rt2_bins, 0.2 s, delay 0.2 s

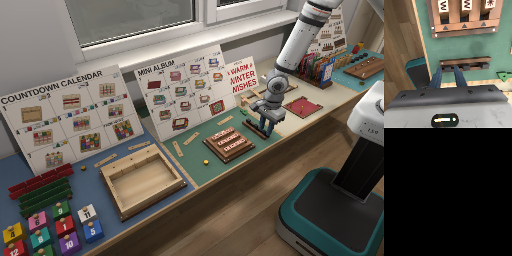R 310 -353 774, 0 -1 -100, -18 -98 0, 30. Base. Camera 1018 -24 1416, -51 -56 -65, -72 69 -3

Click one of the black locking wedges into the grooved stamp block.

0 128 128 128 128 128 128 239 128 128 128
